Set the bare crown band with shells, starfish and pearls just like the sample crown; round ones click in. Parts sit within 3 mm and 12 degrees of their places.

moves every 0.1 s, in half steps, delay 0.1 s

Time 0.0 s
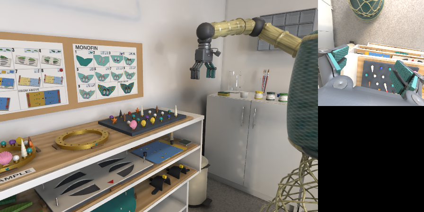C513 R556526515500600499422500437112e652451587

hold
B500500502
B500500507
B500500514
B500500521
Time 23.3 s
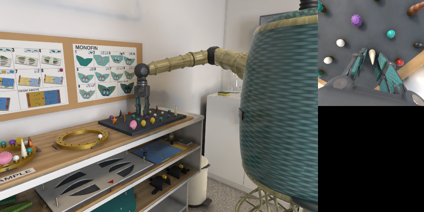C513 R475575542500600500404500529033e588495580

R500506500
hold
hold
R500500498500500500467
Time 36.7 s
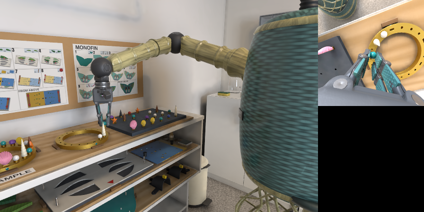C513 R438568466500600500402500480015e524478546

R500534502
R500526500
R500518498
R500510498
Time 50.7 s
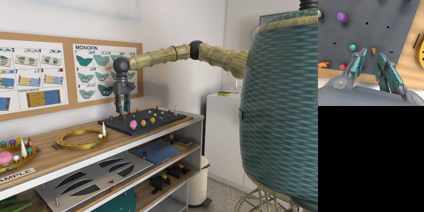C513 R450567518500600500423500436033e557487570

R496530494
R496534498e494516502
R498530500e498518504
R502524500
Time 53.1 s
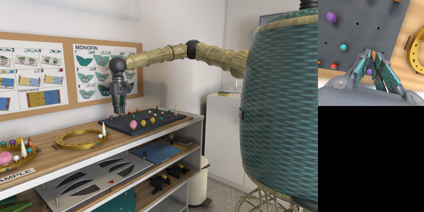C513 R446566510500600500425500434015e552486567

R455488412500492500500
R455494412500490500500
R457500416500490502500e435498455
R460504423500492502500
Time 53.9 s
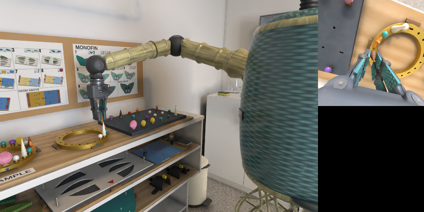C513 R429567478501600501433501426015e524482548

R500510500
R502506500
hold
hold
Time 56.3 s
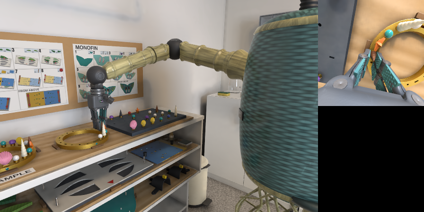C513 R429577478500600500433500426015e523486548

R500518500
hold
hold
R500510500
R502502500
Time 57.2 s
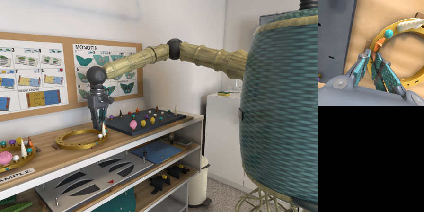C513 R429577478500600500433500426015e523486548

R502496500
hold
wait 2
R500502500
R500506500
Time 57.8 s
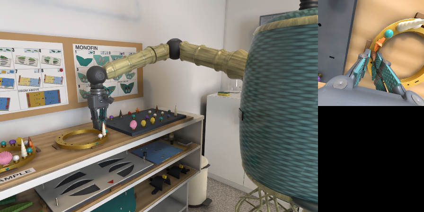C513 R429577478499600500433500426015e523486548

R502506500
R502504500
hold
hold
R502504500500500500518
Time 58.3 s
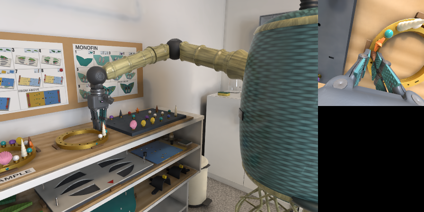C513 R429578478500600500433500426015e523487548

hold
hold
hold
hold
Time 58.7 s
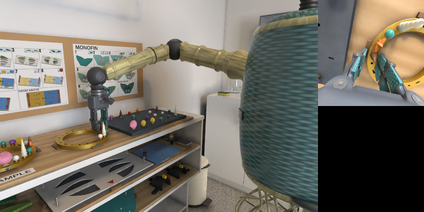C513 R429578478500600500433500426033e523487548

hold
R500478498
R500456500
R509434507500498500500
R523424518
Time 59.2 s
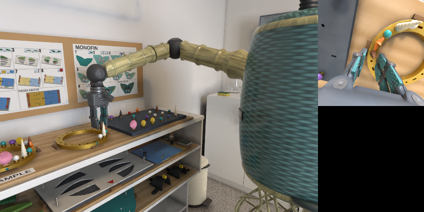C513 R429574478499600500433500426033e524485548

R543438540500496500500
R562462557500494498500
R573480566500494498500e580504557
R575488566500494498500e584512557
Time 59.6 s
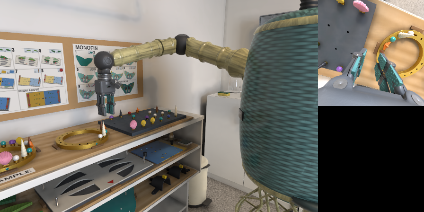C513 R438561486499600500435500424033e535480556

R575492566500494498500e588516555
R577494568500494498500
R577498570500494500500
R577500570500494500500
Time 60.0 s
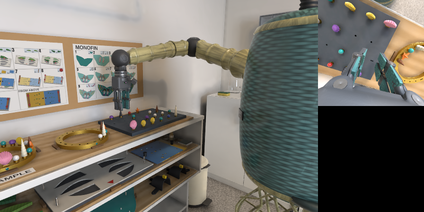C513 R457558503499600500440499420033e560484571

R577504568500494498500
R575506568502494498500
R575510566502494498500
R573512566500494498500
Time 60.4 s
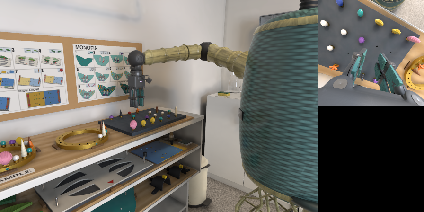C513 R474559519499600500443499418033e582491579

R567518562500496498500
R560524553500496498500
R543532538
R526538522502498498500
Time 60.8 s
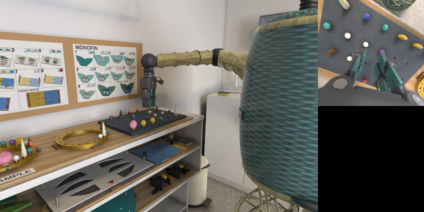C513 R488563532499600499446499416033e599500582

R511532511
R502520502
R500510498500500500500
R500504498
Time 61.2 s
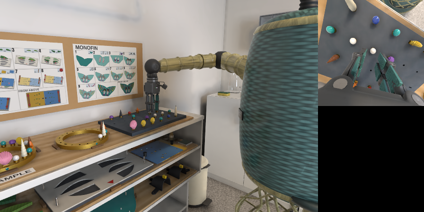C513 R490569534500600500447500415033e600502582

hold
hold
R498514498
R498528498
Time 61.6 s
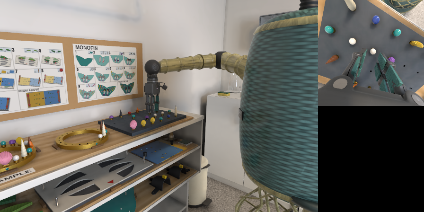C513 R490571534500600500447500415033e600502582

R500530498
R500522498
R500514498
R500508498
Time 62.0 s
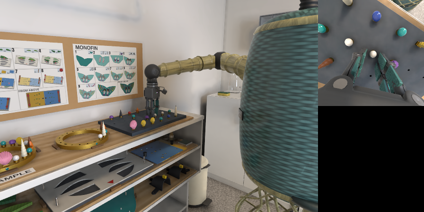C513 R490576534500600500447500415033e599502582

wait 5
R500498498
hold
hold
hold
R500500498500500500467
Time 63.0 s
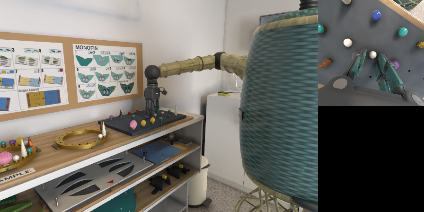C513 R490577534500600500447500415033e599503582

hold
hold
hold
hold
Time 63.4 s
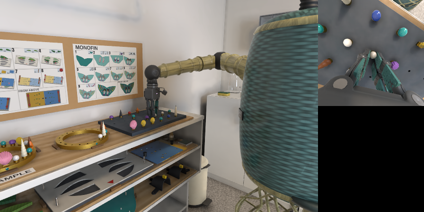C513 R490577533500600500447500415015e599503582

hold
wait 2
R500476498
R494452496
R474440478500498500500e470480496
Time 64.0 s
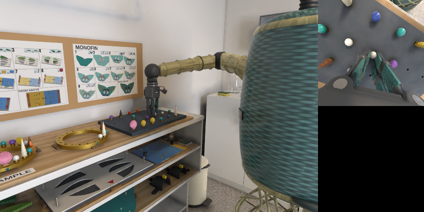C513 R490574533500600500447500415015e599502582

R447442456e433464489
R428458442500496498500e409454483
R419470437500494500500
R417480435500494502500
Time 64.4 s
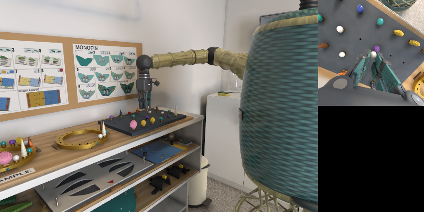C513 R477563523501600500449500414015e587495580

R417488433500494502500
R415492433500494500500
R413494433500496500500
R411496431500496502500
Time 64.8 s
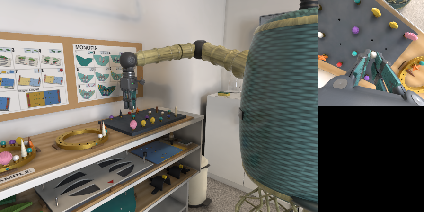C513 R456560507501600500453500412015e558484569

R413498431500494504500
R415500433500494502500e410494449
R415504435500494502500
R419508439
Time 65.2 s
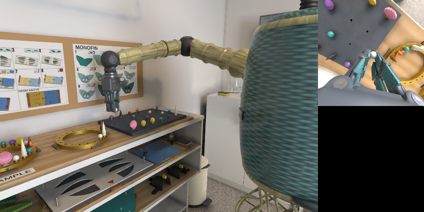C513 R437560492501600500457500410015e536482557

R424512442500496502500
R440520453500496502500
R455528466
R477526484500498502500
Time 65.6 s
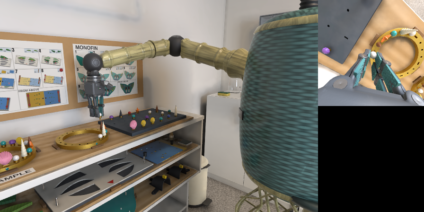C513 R424564482501600500459500409015e524482548

R494520498
R500512502
R500506498
R500504498
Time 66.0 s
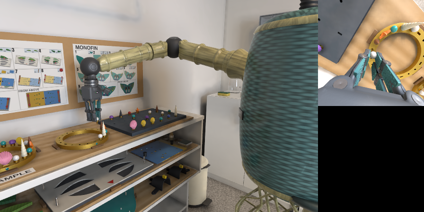C513 R422568481500600500460500408015e521484546

hold
R502498502
hold
hold
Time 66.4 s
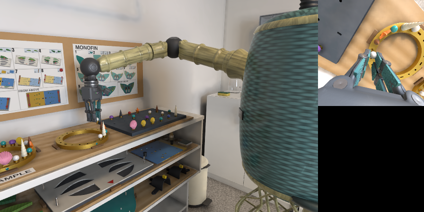C513 R422568481500600500460500408015e521484546

hold
R500514500
R500530500
R500532500
R500526500
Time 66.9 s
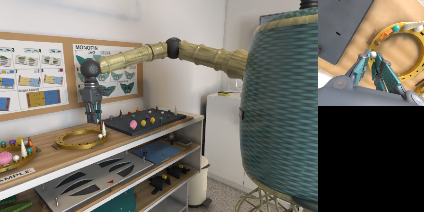C513 R422572481500600500460500408015e520486546

R500516500
R500510498
hold
R500504500
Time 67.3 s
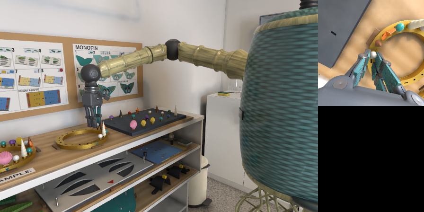C513 R422575481500600500460500408015e520487546

hold
hold
R500506500
R500514500
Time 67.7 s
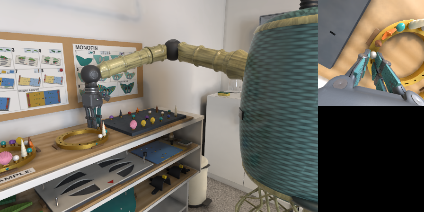C513 R422576481500600500460500408015e520488546

R500516500
R500514500
R500514500
hold
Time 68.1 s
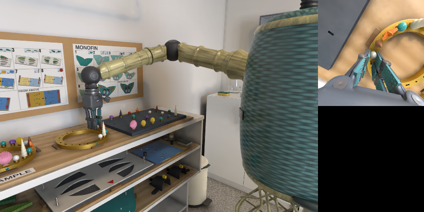C513 R422577481500600499460499408015e520488546

R500506500
R500498500
R500492500
R500490500
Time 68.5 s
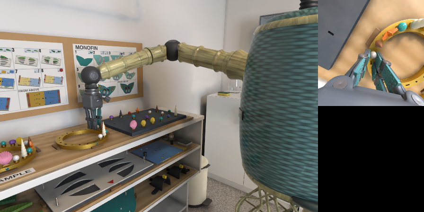C513 R422577481500600499460500408015e520488546

hold
hold
hold
R500502500
R500506500
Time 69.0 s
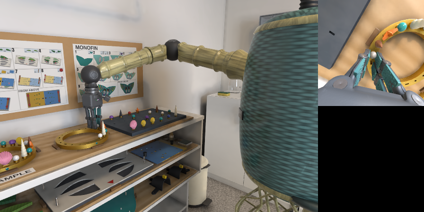C513 R422577481500600499460500408015e520488546

R500508500
hold
R500500500502500500500
hold
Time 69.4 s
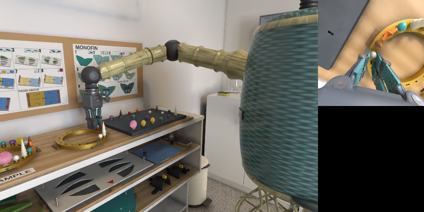C513 R422577481500600499460499408015e520488546

hold
R500500500502500500518
hold
hold
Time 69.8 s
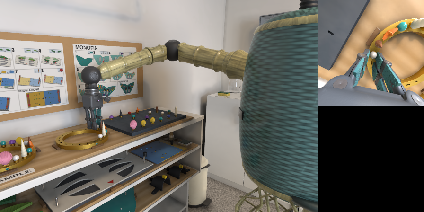C513 R422578481500600500460500408034e520488546

hold
hold
hold
R500478498
R504456498500504500500
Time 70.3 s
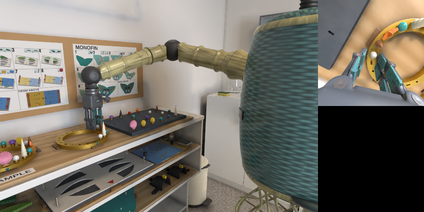C513 R422578481500600500460500408033e520488546

R522436502500518500500
R542432507500536500500
R561446511500554500500
R575468512498566498500
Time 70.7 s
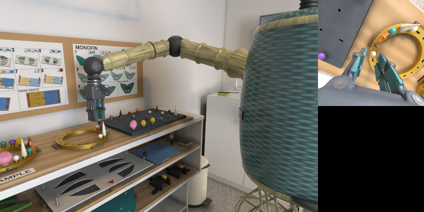C513 R428564482499600500443500418033e528479550

R581482515498572498500e559486539
R581488515500574498500
R581492515500574498500
R581494513500572498500
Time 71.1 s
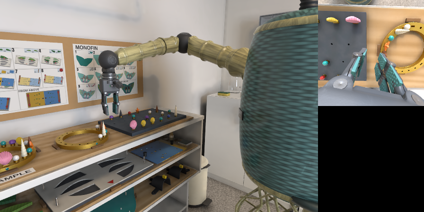C513 R444560485499600500412499453033e538477557

R581498513498572498500
R579500512498572498500
R581502515500574498500
R579504512500572498500e562508531
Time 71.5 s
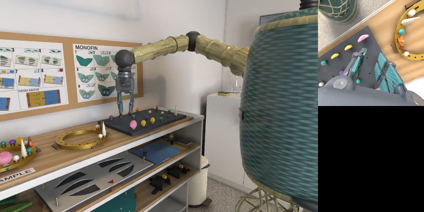C513 R464559488499600500401499514033e556474565

R575510510500568498500
R567516511500562498500
R552522508500548500500
R536528505500532500500
